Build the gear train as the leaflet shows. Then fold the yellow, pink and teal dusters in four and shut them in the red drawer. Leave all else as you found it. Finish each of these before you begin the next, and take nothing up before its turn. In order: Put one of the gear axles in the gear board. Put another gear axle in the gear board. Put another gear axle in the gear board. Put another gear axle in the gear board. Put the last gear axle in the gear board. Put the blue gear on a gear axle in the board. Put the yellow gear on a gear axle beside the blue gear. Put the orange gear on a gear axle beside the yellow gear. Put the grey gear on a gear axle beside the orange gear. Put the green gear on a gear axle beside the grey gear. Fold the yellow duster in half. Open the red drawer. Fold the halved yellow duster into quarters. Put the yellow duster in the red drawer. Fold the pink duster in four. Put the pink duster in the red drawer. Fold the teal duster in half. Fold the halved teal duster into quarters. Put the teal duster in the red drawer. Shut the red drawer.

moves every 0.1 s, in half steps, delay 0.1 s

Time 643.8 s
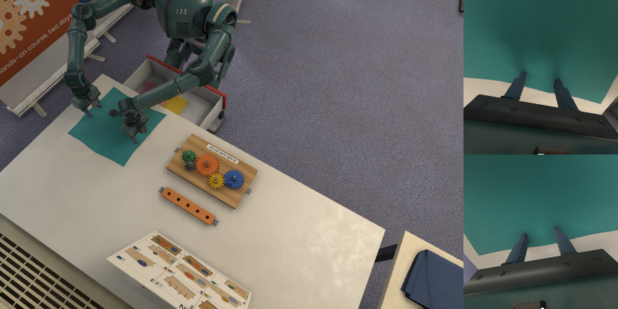C564 R364790432500600500451500413051e359726507 L418790401500600500550500587051e484719433

hold
R498506500500500500496 L500506500500500500497
hold
hold
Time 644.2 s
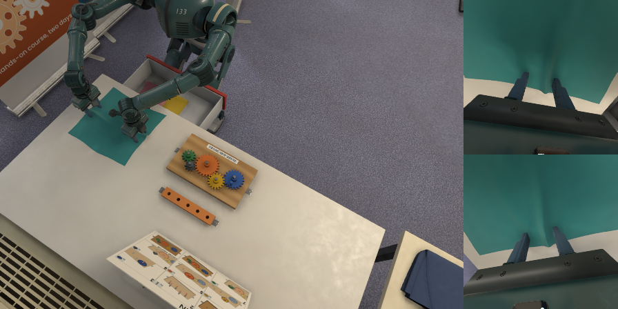C564 R364790432500600500451500413048e359726507 L418790401500600500550500587048e484718433

R500506500500500500495 L500506500500500500494
hold
hold
hold
R498506500500500500496 L500506498500500500497
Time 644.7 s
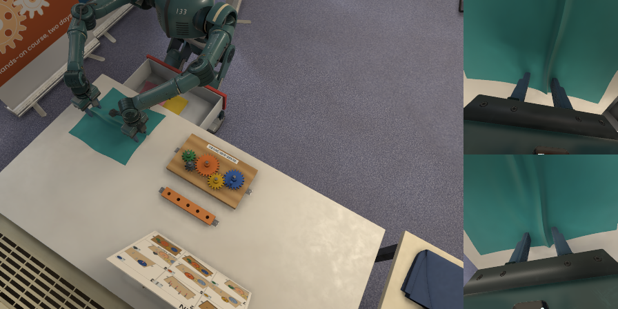C564 R364790432500600500451500413043e359726507 L418790401500600500550500587042e484718433

hold
hold
hold
R500506500500500500495 L500506498500500500494
hold
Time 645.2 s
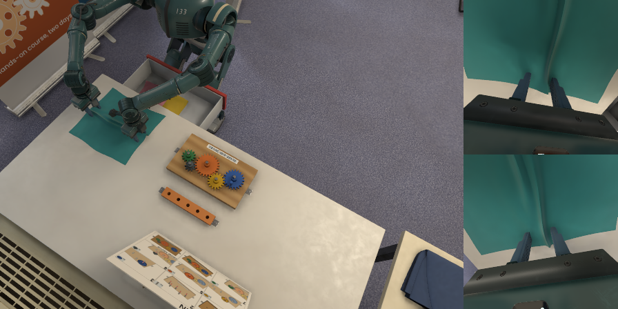C564 R364790432500600500451500413039e359726507 L418790401500600500550500587039e484718433

hold
hold
R498506498500500500495 L500506500500500500496
hold
R500506500
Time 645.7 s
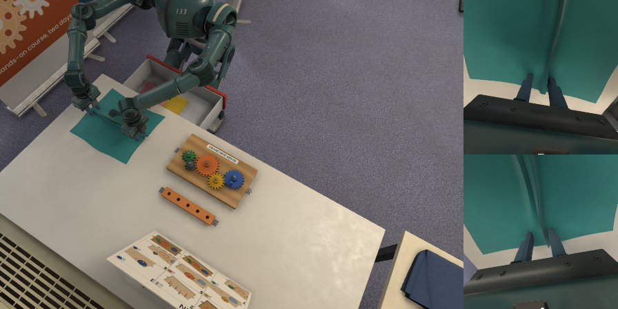C564 R364790432500600500451499413029e359726507 L418790401500600500550500587030e484718433

hold
R500506500500500500496 L500506498500500500495
hold
hold
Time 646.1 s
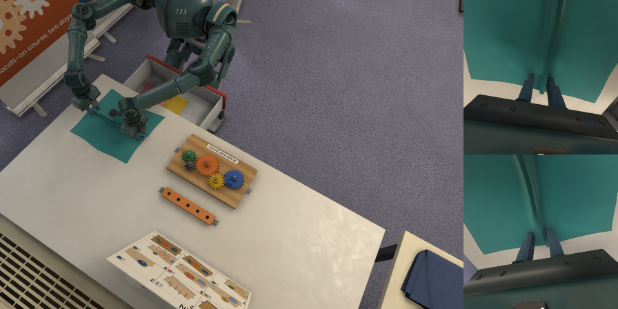C564 R364790432500600499451499413026e359726507 L418790401500600500550500587025e484718433

hold
R500506500502500500494 L500506500502500500496
hold
hold
hold
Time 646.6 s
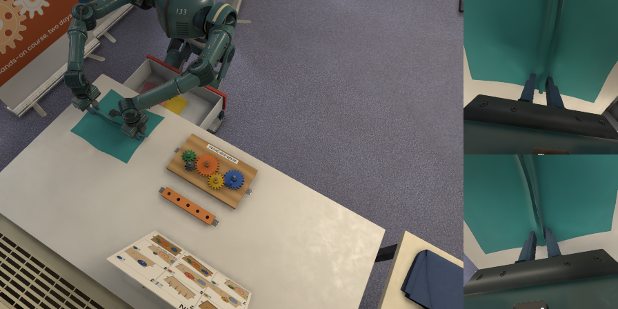C564 R364790432499600500451500413020e359726507 L418790401500600500550500587021e484719433

R498506498500500500496 L500506498500500500494
hold
R500506500
L500506500
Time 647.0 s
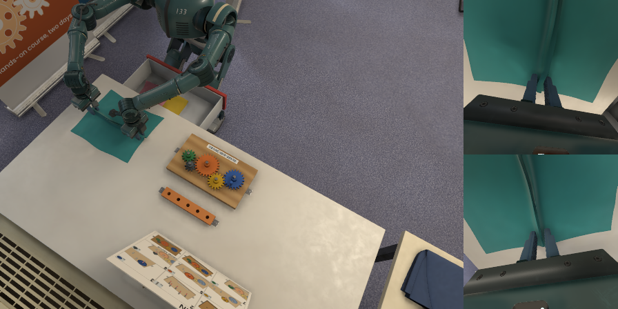C564 R364790432499600500451500413016e359726507 L418790401500600500550500587015e484719433

R498506500500500500495 L500506500500500500496
hold
hold
hold
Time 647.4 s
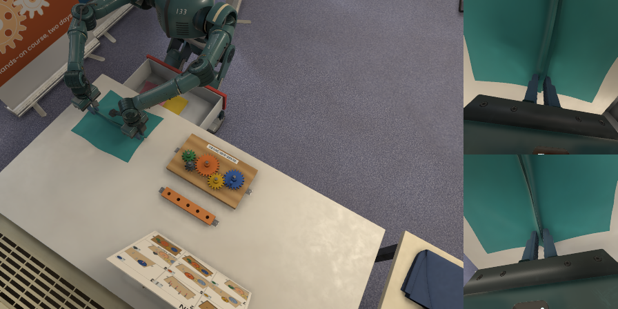C564 R364790432499600500451500413011e359726507 L418790401500600500550500587012e484718433

R498506500500502498494 L500506498500500498494
R498506500500502498494 L500506498500500498494
R500506500500500500500 L500506500
hold
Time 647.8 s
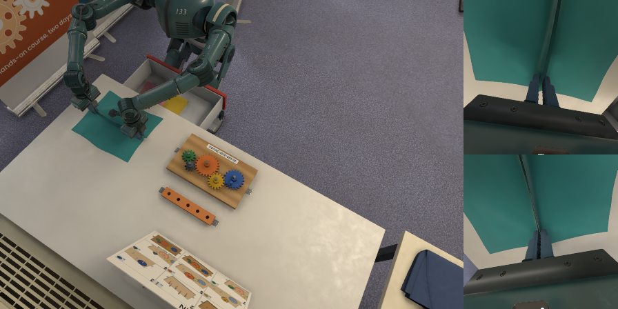C564 R364790432500600500450500413003e359726507 L418790401500600500549500587009e483719433

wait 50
R498502500 L500502500
R498498500 L500500500
R500492500 L500492500
R500484500 L500484500
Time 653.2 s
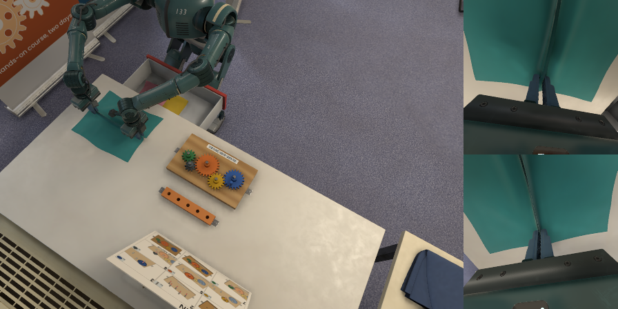C564 R364790432500600500451500413003e359726507 L418789401501600500550500587009e484718433

R500476500 L500476500
R500472500 L502472498
R498470500 L500470498500502502500e500476504
R498470498498500500500 L498468496e502476506
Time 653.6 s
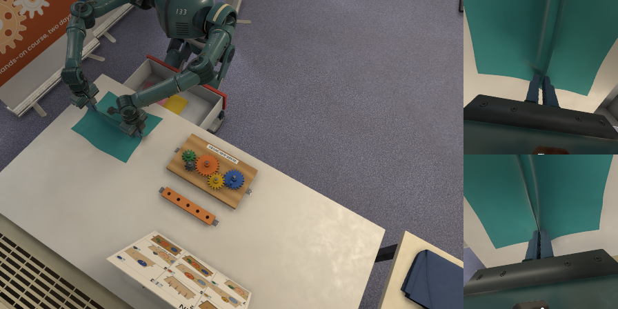C564 R364785432500600500450500413003e359724507 L418784401500600500550500587008e484716434

R496466496496500502500 L496466496496500502500e502480504
R496464494 L496464494e504486504
R495462492496500504500 L497462492496500502500
R495460490494500504500 L495460490494500504500
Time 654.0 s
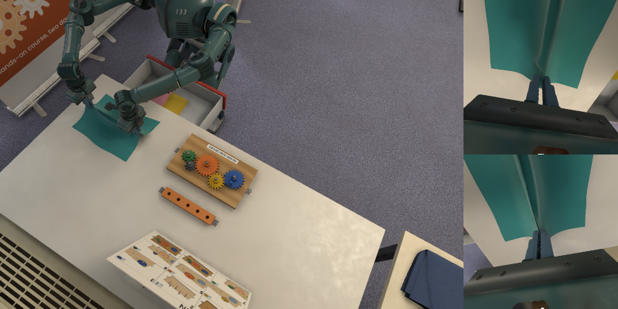C564 R363777431499600498450498413003e359721508 L418777400499600498550502587008e484712434

R495460492494500504500 L495460490494500504500
R493460491494500504500 L495460490494500504500
R493460489494500504500 L495460490494500504500
R493460489494500504500 L495460490492500503500
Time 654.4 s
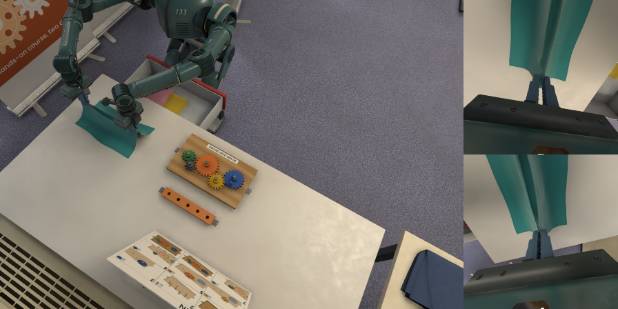C564 R361769429496600493451492413003e359716508 L416769398496600494550507586008e485708435

R495458488492500505500 L493458487492500505500
R493460487489500507500 L493460487492500505500
R491460487489500507500 L493460485489500507500
R491460487489500507500 L491462487487500507500
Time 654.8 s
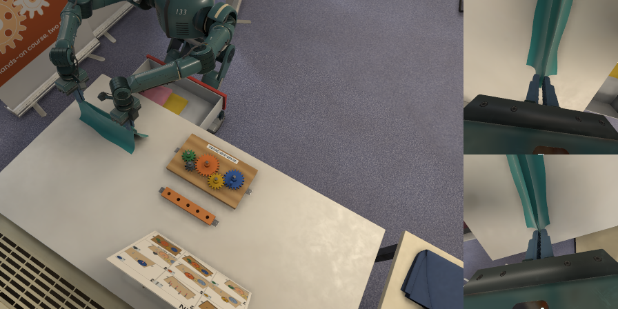C564 R360760426492599487451484414003e360712509 L415760395493599488550514586009e485705436

R493466487490500505500 L493466487489500507500
R495472490492500505500 L495470490492500505500
R494480494494500504500 L497478492494498504500
R496486496496500504500 L496486496496498502500
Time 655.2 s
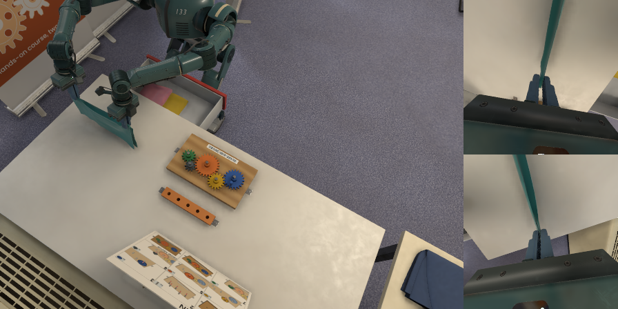C564 R359753424488597480452477415003e360709510 L414753393488597480549523584009e487702437

R498492498 L498494498
L500498500498500500500
hold
hold
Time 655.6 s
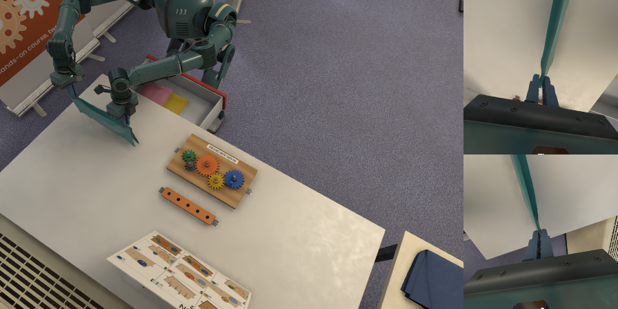C564 R358752424487597479452475416003e360708510 L413752392488597479548525584009e487701438

hold
hold
hold
hold
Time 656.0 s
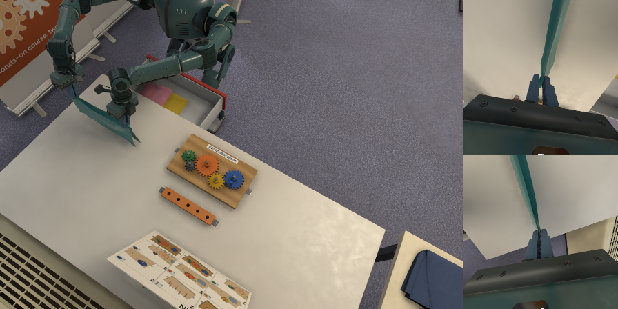C564 R358752424487597479452475416003e360708510 L413752392488597478548525584009e487701438

hold
hold
hold
hold
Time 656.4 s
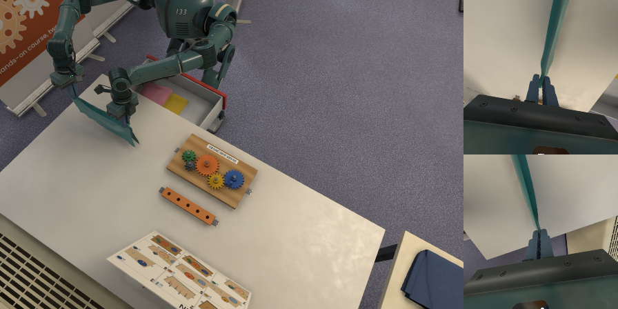C564 R358752424487597479452475416003e360708510 L413752392488597478548525584009e487701438

hold
hold
hold
R500502500498500500500 L500504500498500502500
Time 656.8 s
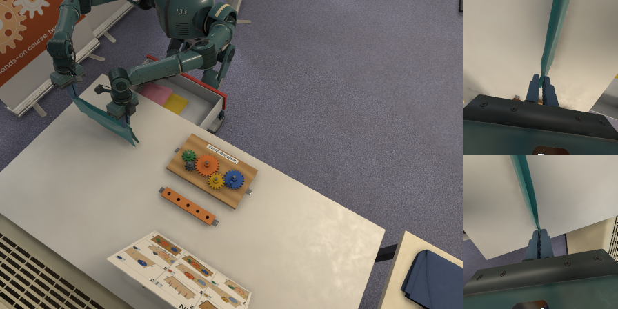C564 R358752424487597479452475416003e360708510 L413752392488597479548525584009e487701438

R500506500494500502500 L500506500496500504500
R500510500492500505500 L500510500492500505500
R500514504489500507500 L502512502490500505500
R502516506487500507500 L506516504487500507500
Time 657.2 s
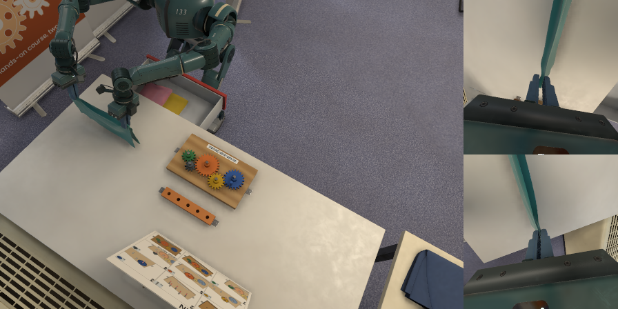C564 R358754424485596475453471417003e358708512 L413753393485596474548530583009e489700437

R503516508487500507500e476492528 L505516510487500507500
R507514513489500507500 L507516513489500507500
R509514517490500505500 L509514515492500505500e526488502
R511514517492500505500 L511514517492500505500
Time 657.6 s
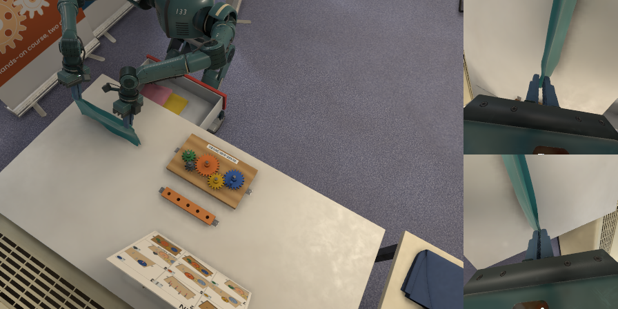C564 R360757426481592466455461420003e353707517 L415757394481592466546539580009e495699437

R509514517492502505500 L511514519492500505500
R511514517492500505500 L511516517492500505500
R511516517492500505500 L511516517492500503500
R509516517494500504500 L511516517494500504500
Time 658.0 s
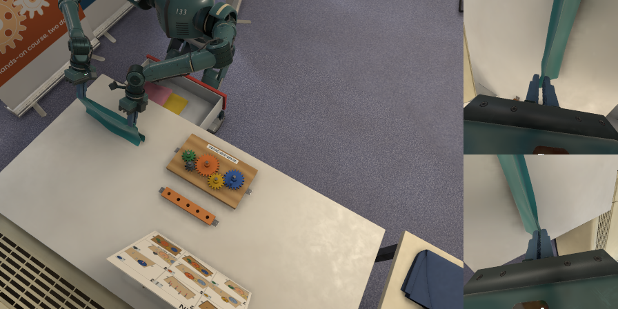C564 R362760430477589460456454423003e349707522 L417760398477589461545546577009e500698437

R511516517494500504500 L511518517494500504500
R511520517494500504500 L511520517494500504500
R511520517494500506500 L511520519494500506500
R509520519494500506500 L511520519494500506500
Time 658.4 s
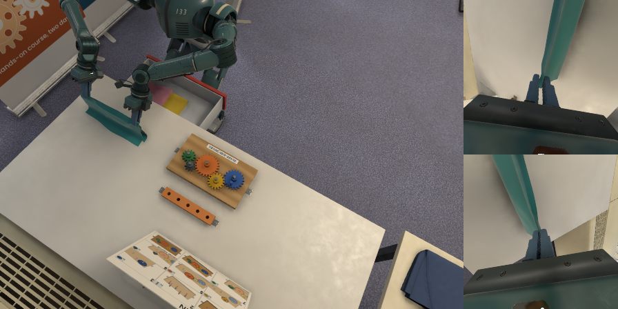C564 R364764433475586456457449425003e347707525 L419764402475586456543551575009e504697437

R511520519492500503500 L513522517494498504500
R511522517492500503500 L511520517494498504500
R509522517494500504500 L511520519494500504500
R509520517494500504500 L511522519494500504500
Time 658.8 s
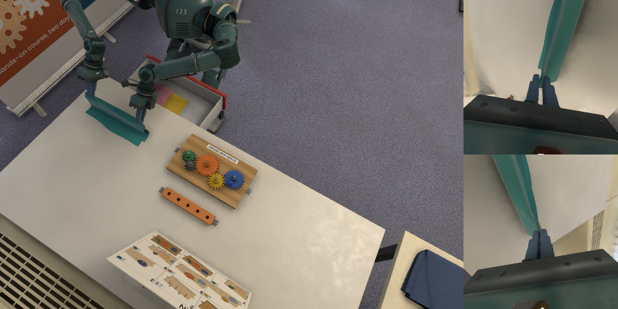C564 R366768437472583451459444428003e345708528 L421768406472583452541556572009e507697437

R511520519494500504500 L511522517494500504500
R511522519494502506500 L511520517494500504500e513522491
R511522517494502506500 L513520517494500504500e515524491
R511520517494500504500 L513520517494500504500
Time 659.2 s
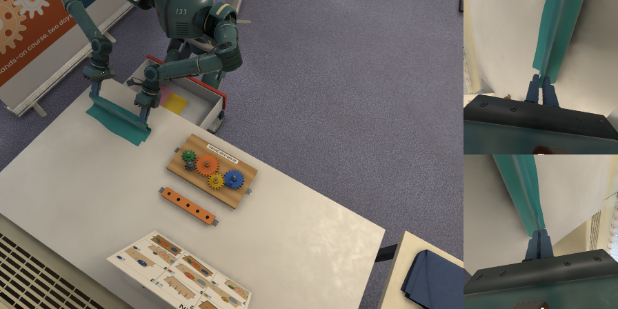C564 R368773441469579448460439431003e343709530 L423772410470580448540560569009e509700436

R509518517496500504500 L511520517494500504500
R509516517496500504500 L511518517494500502500
R511518517496500502500 L511518517496500502500
R511518519496500502500e498504502 L511516519496500502500
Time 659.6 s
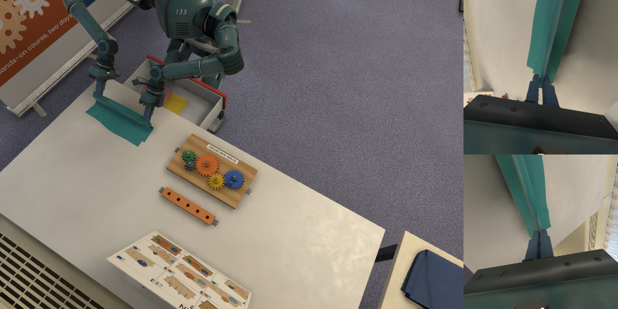C564 R371776445468577444462436433003e342711530 L426776413468577445539564566009e511703435

R509516519496500502500e498500504 L511516519496500502500
R509514517496500504500 L511516517496500502500
R511516517 L511518517
R511518517498500502500 L511518517498498502500
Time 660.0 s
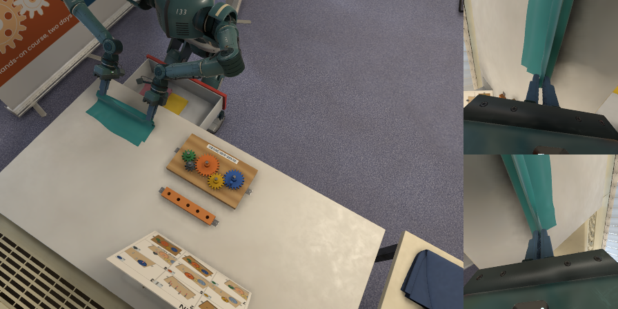C564 R373780449467574442463433435003e342712531 L428780417467575443538566565009e511704434

R509516517496500502500 L511516517496498504500
R509516519496500502500 L511516517496500502500
R511516519496500504500 L511516517496500502500
R509516515 L509514515
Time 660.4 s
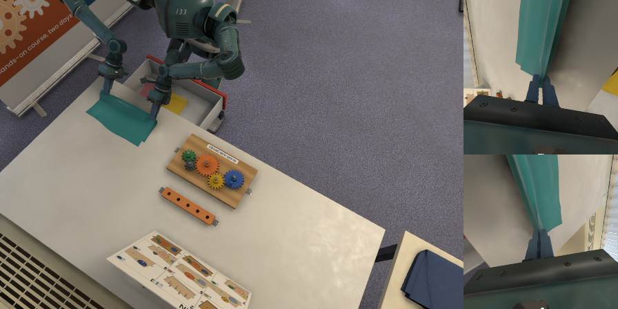C564 R375783452466573440464431437003e341714531 L430783421466573441536568563009e511707433

R507512513498500502500 L507512513498500502500
R505508508 L505508508
R504506506 L504506506
L502502502498500500500
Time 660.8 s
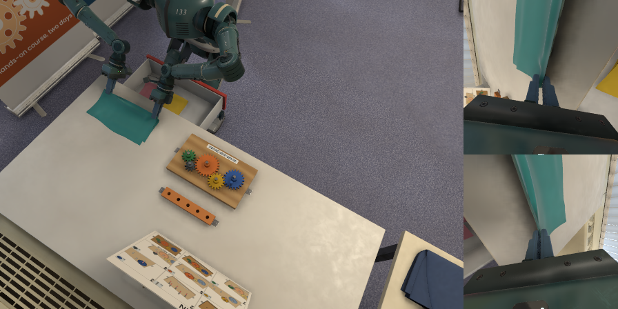C564 R376785455465571439465430438003e341716531 L431785423465572440536570562009e511709433

hold
L500500500
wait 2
R502500502498500502500 L502500502
R504500506 L504500506498500502500
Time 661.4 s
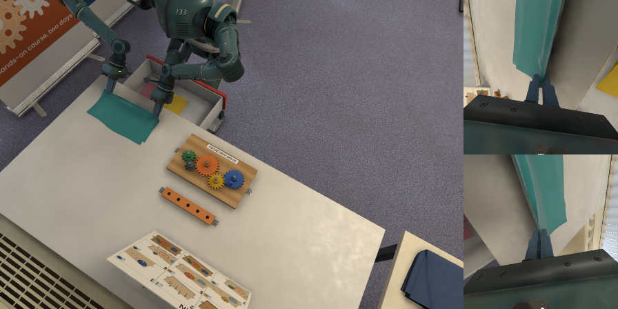C564 R376786455465571439465430438003e341716531 L431785424465571439536570562009e511709433

R505502510496500502500 L505500508
R505502510496502502500 L507502511496500502500
R507502513496500504500 L509502513496500504500e494500502
R507500513496500504500 L509502513496500504500e496502500
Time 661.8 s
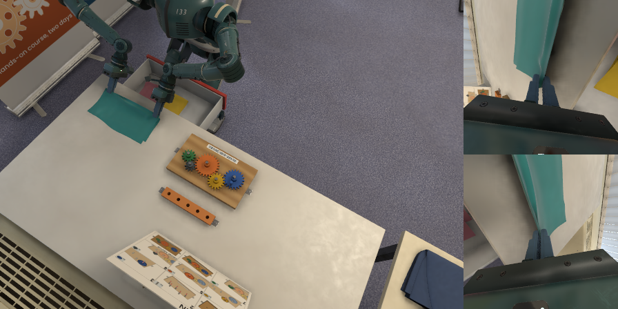C564 R377786457464569438465428440003e340717531 L432785425464569438535572560009e511710432

R507502513494500504500 L507500513494500504500
R507502513 L507502513
R507502511496500502500 L507502511496500502500
R504500506 L506502506
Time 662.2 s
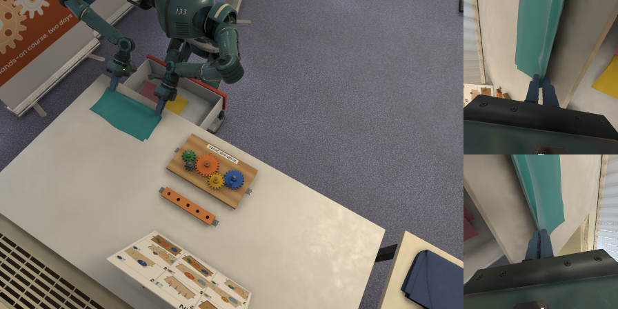C564 R379786459463566435467425442003e340718530 L434786428462566435533575558009e511711432

R502502504
R500500502500500502500
L500500500
hold
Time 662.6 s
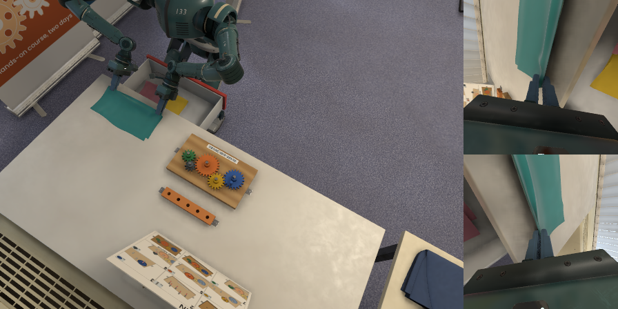C564 R379786460462565434468424443003e340719530 L434786429462565435533576557009e511711432

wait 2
R500500500500500500505 L500498500
R500498500502500498500
R500496500502500498511 L500496500502500498506
R500494498502500498500 L500494500
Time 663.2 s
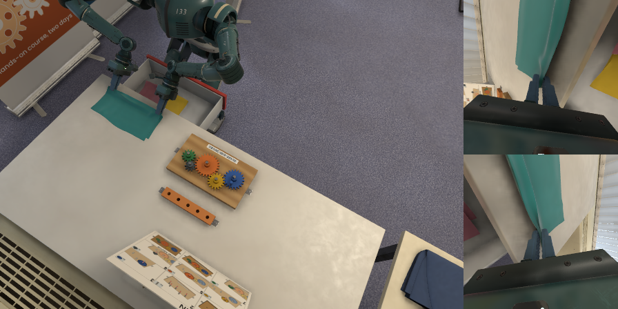C564 R379786461463566435468425443007e340718530 L434786429462566435533576557009e511711432

R500496500502500498506 L500494500504500498507
R500496502504500498500 L502494502504500498500
R504494506504500498503 L504494504504500498504
R505492510504500498500 L507494511504500498500
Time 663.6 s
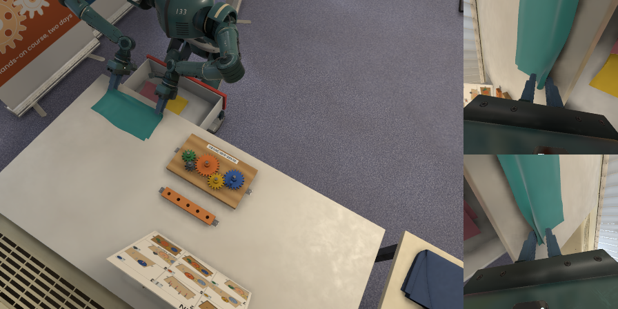C564 R379785461463567436467426441020e340717531 L435785429463568436534574559020e512710432

R507494515504500496500 L509494515504500496500
R511494519504500496500 L513494519504500496500
R512492523506500496504 L514492521506500496504
R512488523510500495500 L514486521510500495500
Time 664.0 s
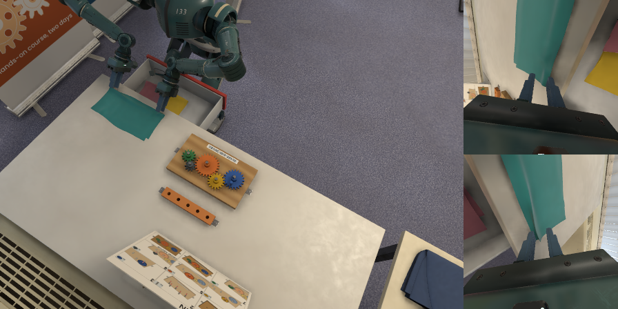C564 R381784464465570438465429439023e340716532 L436783432464570439535571561024e513708433

R510482521515500491503e501472512 L512480521515500491500e515468513
R509474517519500489500 L511472517519500487500
R509468515521500488503 L509466513523498486506
R509464513523496488500 L504464506525494488500
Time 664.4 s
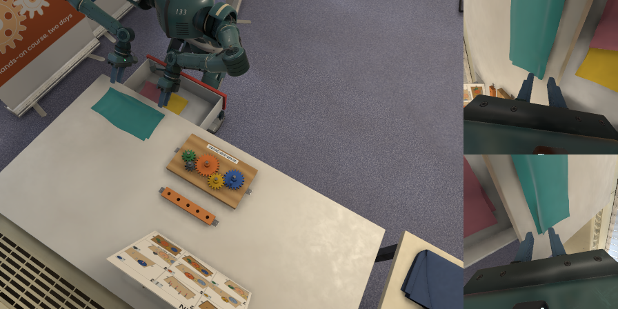C564 R383780468469578446462437432030e340711535 L439779436469578446539562568028e516703435

R507466509523492492504 L496466500525490492504
R508468503520484496500 L487470491522482496500
R510474499518478501504 L477476484520476498504
R510478495516472505500 L471480480518472501500
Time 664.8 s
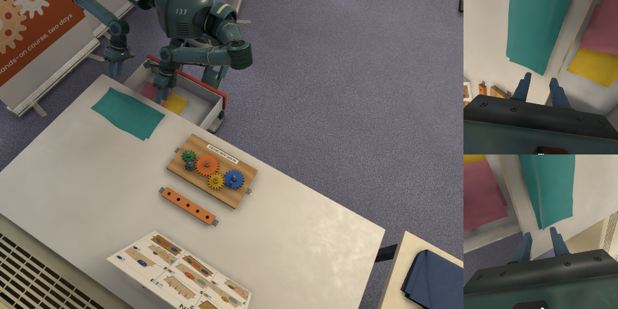C564 R385773470476587457463451421037e340706538 L439772436477588459537547580038e518698438

R511480491513470507504 L468480475518470503504
R511480491511468509500 L468480473518468503500
R509480491511468509504 L468480473516468503503e468492502
R509480491513468509500e511482493 L468482473516468503500e468494502
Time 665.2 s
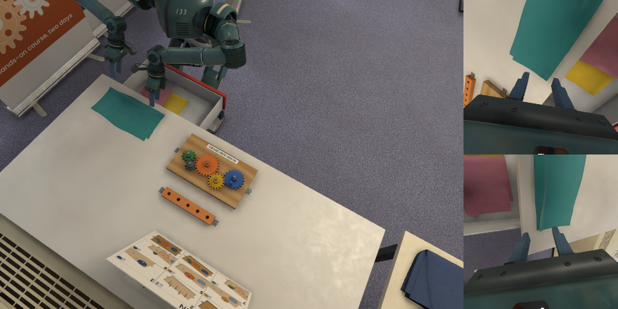C564 R387768468481590462483458411045e342703537 L432768431484593467517536592046e512697437

R509480491513468509504 L466480473516468503504e466498499
R511480491513466509500 L466480473516468505500e466502497
R511482491511468509503 L466482473516468505503e466502499
R513484489511468509500 L466484477516468503500
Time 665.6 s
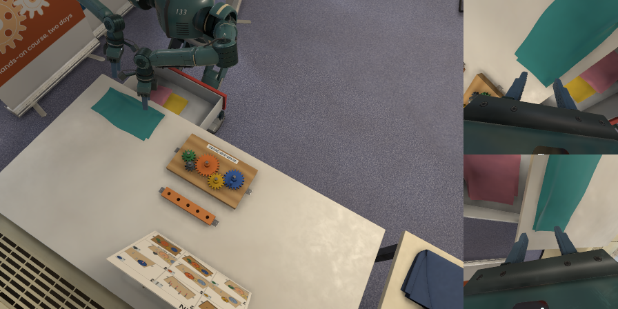C564 R389764466483593466508467406053e344700536 L425764425489596475494525597053e505697437

R513488487511466509500 L465488481514466501500
R516492481511466507500 L463494487512466501500
R522498478511468507500 L461498491510466501500
R524502474511468507500 L460502495510466501500
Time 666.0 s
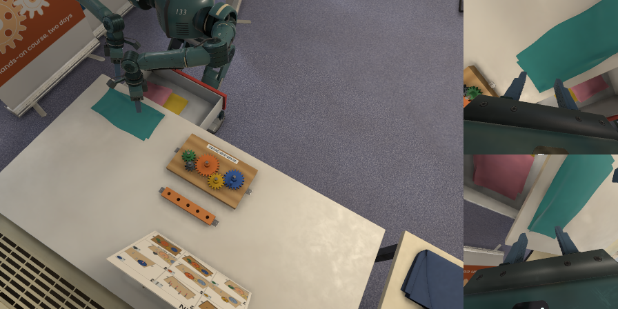C564 R392761463485594470532476409056e346699532 L418761421493598483470514594056e496698437

R526504472510466505500 L460504497510466501500
R526506472510466505500 L460506499510466501500
R526506472510466505500 L460508501508464499500
R526504472510466507500 L460506499508464499500
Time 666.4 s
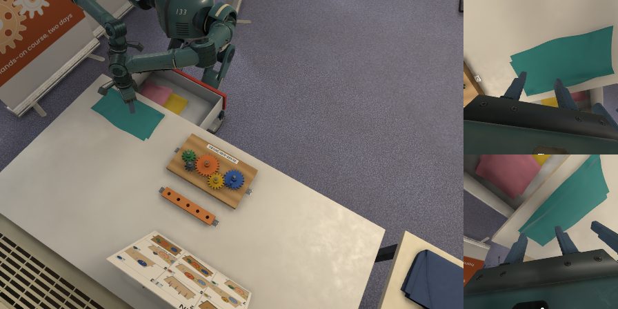C564 R397762458488596474555485418056e350700525 L409762421496599489447507585056e485700439

R524504472510466507500 L458506499508466499500
R526506470510466507500 L458506499510466501500
R524506472510468505500 L460506501508466501500
R522504474510470505500 L464506501508468499500
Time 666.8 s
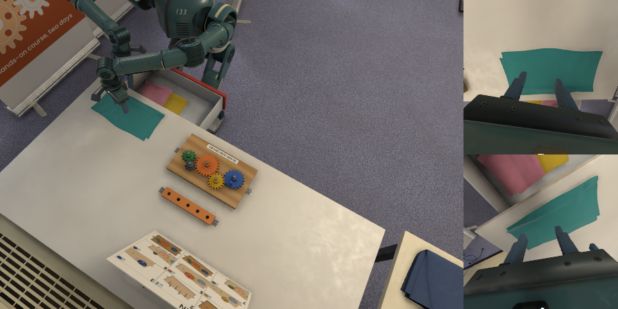C564 R402763452489597478574493433056e356702517 L401763420499600495427503569056e474703441

R520502479508476505500 L468504500506474498500
R515504485506482502500 L478504498504482500500
R509502491504488502500 L486502499502488500500
L494500500502494500500
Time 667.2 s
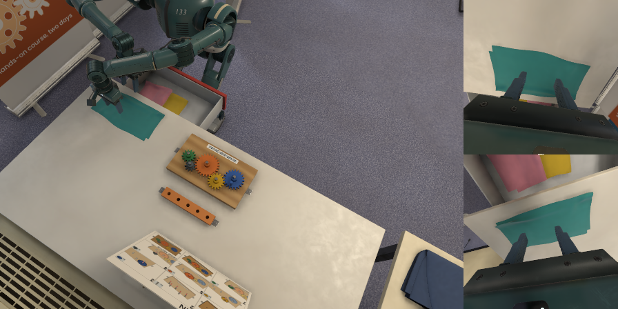C564 R407764447490598483585499447056e361704512 L394764420500600499415500553056e465707445

R502500498
L500500500
hold
hold
